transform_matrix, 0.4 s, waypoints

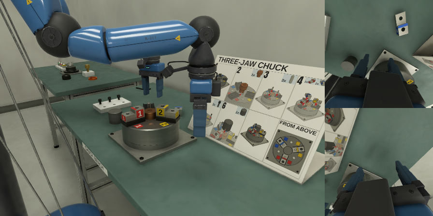R 523 -335 143, 0 0 -100, -47 -88 0, 94. L 494 50 119, -1 0 -100, 64 -76 0, 56. Base. Camera 276 -839 398, 26 90 -35, 96 -29 -3
right matrix: 0.883 -0.470 0.003 0.523 -0.470 -0.883 0.000 -0.335 0.003 -0.001 -1.000 0.143; gripper: 0.094
left matrix: 0.764 0.645 -0.005 0.494 0.645 -0.764 -0.005 0.050 -0.007 0.000 -1.000 0.119; gripper: 0.056
base: 0.000 0.000 0.000

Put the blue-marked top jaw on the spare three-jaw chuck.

right matrix: 0.883 -0.470 0.002 0.524 -0.470 -0.883 -0.001 -0.334 0.002 0.000 -1.000 0.143
left matrix: 0.613 0.790 0.000 0.562 0.790 -0.613 -0.002 0.164 -0.002 0.001 -1.000 0.083
